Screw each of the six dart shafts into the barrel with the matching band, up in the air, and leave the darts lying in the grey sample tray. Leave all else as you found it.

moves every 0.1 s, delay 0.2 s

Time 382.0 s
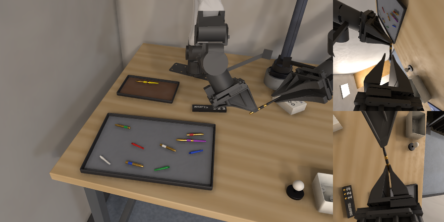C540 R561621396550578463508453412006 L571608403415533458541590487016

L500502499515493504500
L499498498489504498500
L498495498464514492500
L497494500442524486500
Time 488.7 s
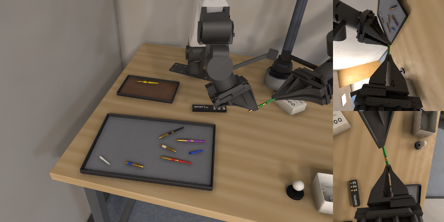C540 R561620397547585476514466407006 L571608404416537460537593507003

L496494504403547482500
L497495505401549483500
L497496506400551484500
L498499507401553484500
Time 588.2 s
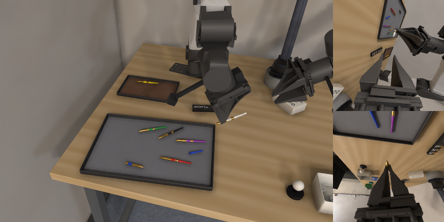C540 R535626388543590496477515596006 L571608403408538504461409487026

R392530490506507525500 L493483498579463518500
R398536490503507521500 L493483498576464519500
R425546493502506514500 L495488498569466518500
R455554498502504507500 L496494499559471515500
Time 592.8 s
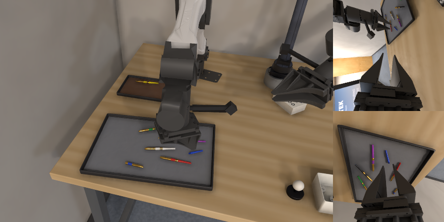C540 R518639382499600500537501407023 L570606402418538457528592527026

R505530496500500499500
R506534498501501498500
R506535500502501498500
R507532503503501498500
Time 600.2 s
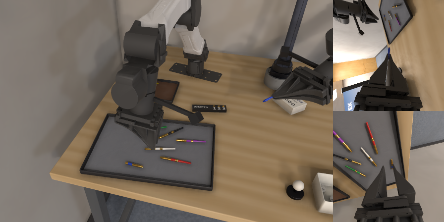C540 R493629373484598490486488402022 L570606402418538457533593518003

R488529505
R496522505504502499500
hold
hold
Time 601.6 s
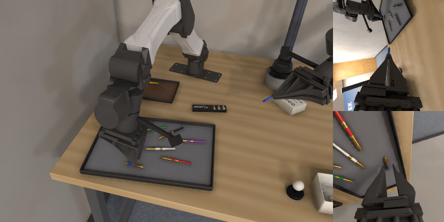C540 R481643370478597492480487403022 L570606402418537457533593518003

R499523505
hold
R499522505503500498478
hold
hold
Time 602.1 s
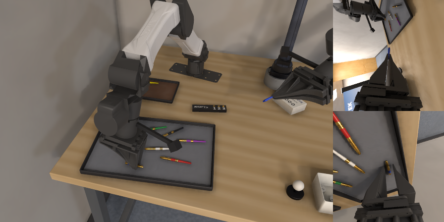C540 R481646371479598492480488403022 L570606402418537457533593518003

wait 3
R503499503502499499500
R509479504501498499500
R516464507501489498500
R525452510501478497500
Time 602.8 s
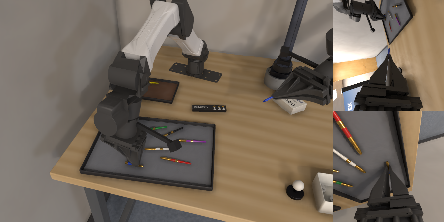C540 R481646371480598493480489403006 L570606402418537457533593518003

R538448513500457496500
R551448515498436495500
R558452513495423496500
R559461513493417497500
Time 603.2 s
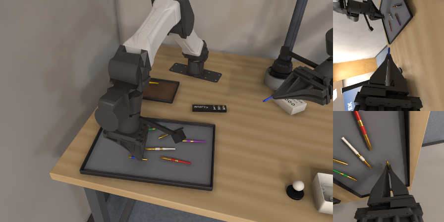C540 R485641374483598494494493400006 L570606402418537457533593518003

R557472517493415498500
R551480518492416499500
R545482516489417501500
R542481515487418502500
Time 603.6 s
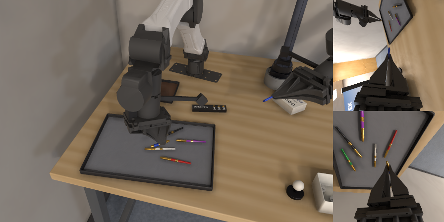C540 R500631377494598483553489416006 L570606402418537457533593518003

R540480512484419502500
R539480510482419503500
R539481508480420503500
R538484507478420503500
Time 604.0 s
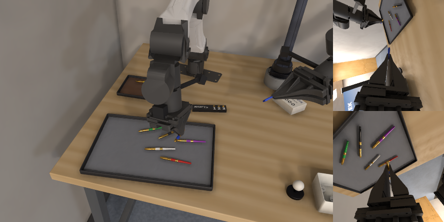C540 R511629383508597478593485466006 L570606402418537457533593518003

R539485505476421504500
R540485502474421504500
R542485500472422504500
R544484498470423504500
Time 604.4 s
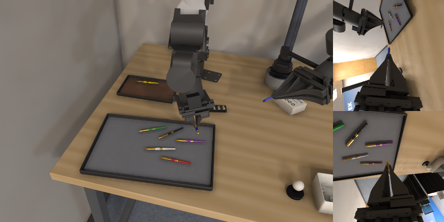C540 R520626386520595475596485522006 L570606402418537457533593518003

R547483498468424503500
R551482499466425503500
R556481501464427502500
R560480503463430502500
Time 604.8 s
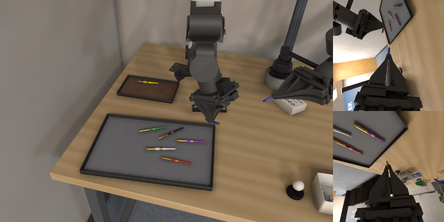C540 R531624388536590474560500580006 L570606402418537457533593518003

R563479507465436501500
R563480511469446500500
R553483513478461499500
R541487514486476499500
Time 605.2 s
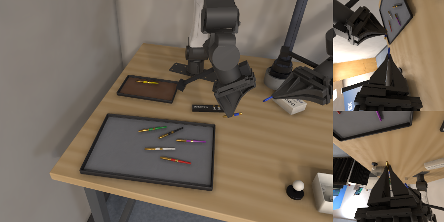C540 R545621390549584476508523597006 L570606402418537457533593518003

R526491510492487498500
R515494506
hold
hold
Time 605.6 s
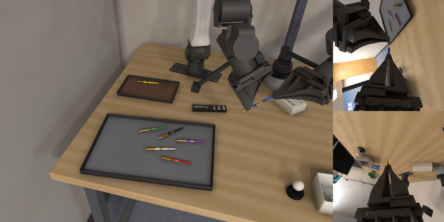C540 R556618394554581479484535592006 L570606402418537457533593518003

R505495501498498499500
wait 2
R506495502498498498500 L497495500499501500500
R507494502499498497500
R508494503499497496500 L498495500498501500500
R510494504499497495500 L498496500
L498496500498501500500
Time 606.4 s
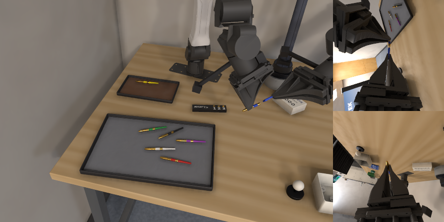C540 R557618394555581479484535592006 L570606402418537457533593518003

hold
R507495503499498496500
R506495503499498497500
hold
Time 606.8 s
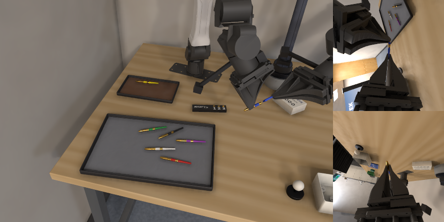C540 R558618395557580480484535592006 L570606402418537457533593517003

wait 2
R506495503499498497500
R508494503499498496500
R510493504500497494500
R512492504500497493500
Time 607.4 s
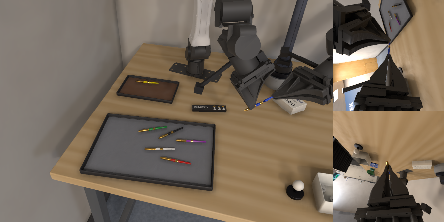C540 R558618395558579480484535592006 L570606402418537457533593517003

hold
hold
R509493504
hold
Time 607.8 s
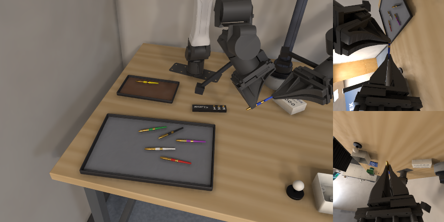C540 R559617395559578481484535592006 L570606402418537457534593517003

hold
L496492500480509496500
L495490501461517492500
L495488502441525487500
L495488502427532483500
L495488503419536482500
L496488502413539481500
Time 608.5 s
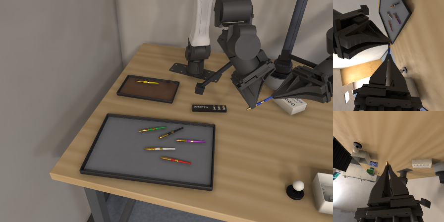C540 R559617395559578481484535592006 L570606402416534457538592499003

L496488503410541481500
L496490503408543482500
L497493504407544482500
L498497504407545482500
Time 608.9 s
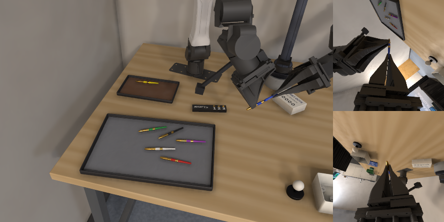C540 R560617395560578481484535592006 L570605403410524464542564436003

L499499504407546482500
L499501503407546483500
L499502502407545483500
L499503502407544484500
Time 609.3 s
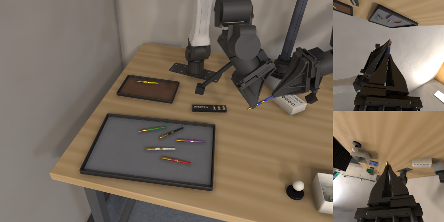C540 R560617395560578481484535592006 L570605404403519483517497402003

L500504502408543485500
L500504501408542486500
L501504498408540486500
R507494503499498497500 L502504496411536486500
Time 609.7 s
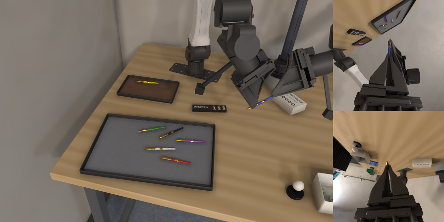C540 R560617395560578481484535592006 L570606404403526501481432429003

R501496501499499501500 L502503495427528488500
R495499499498501505500 L501502495447519491500
R493499499 L501500495465511494500
hold
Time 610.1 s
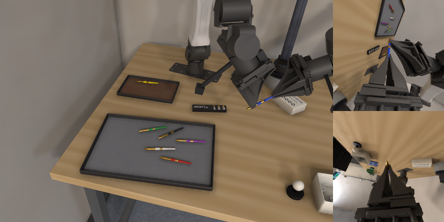C540 R559617395560578481484535592006 L570607404408538507461408498003

R493499498498501505500
hold
hold
R498497500499500502500 L498496499519492503513
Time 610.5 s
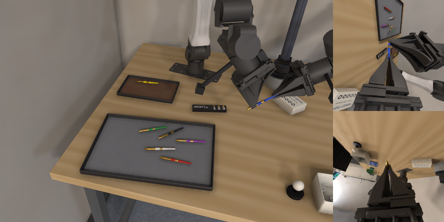C540 R559617395559578481484535592006 L570607404410544505459413526003

R502496502499499499500 L496493502542485507500
R503495502 L495492503564476510500
L494489503580468513500
L494487504589463515500
